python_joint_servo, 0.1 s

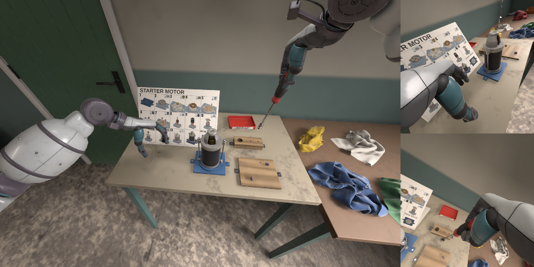R joints 118 56 -70 118 68 -93 63, 691 -222 403, 0 1 -100, 99 -11 0, 12, tips 21 36 153, 23 81 154, 9 55 79. L joints 49 56 -22 116 80 -70 5, 618 244 126, -18 -25 -95, -81 58 0, 84, tips 22 -6 153, 34 -110 155, 9 -110 154. Torso joints 465. Base. Camera 206 7 610, 72 7 -69, 9 -100 0
right.servo_j([2.055, 0.979, -1.230, 2.053, 1.183, -1.627, 1.108])
right.gripper.move(0.012)
right.move_thumb(0.021, 0.036, 0.153)
right.move_index(0.023, 0.081, 0.154)
right.move_middle(0.009, 0.055, 0.079)
left.servo_j([0.857, 0.979, -0.386, 2.016, 1.390, -1.230, 0.093])
left.gripper.move(0.084)
left.move_thumb(0.022, -0.006, 0.153)
left.move_index(0.034, -0.110, 0.155)
left.move_middle(0.009, -0.110, 0.154)
torso.move(0.465)
base.move(0.000, 0.000, 0.000)

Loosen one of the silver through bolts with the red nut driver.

right.servo_j([2.120, 0.850, -1.299, 2.085, 1.161, -1.854, 1.485])
right.gripper.move(0.000)
right.move_thumb(0.027, 0.078, 0.135)
right.move_index(0.031, 0.041, 0.136)
left.servo_j([0.852, 0.979, -0.386, 2.017, 1.389, -1.227, 0.092])
left.gripper.move(0.085)
left.move_thumb(0.022, -0.005, 0.153)
left.move_middle(0.009, -0.111, 0.154)
torso.move(0.467)
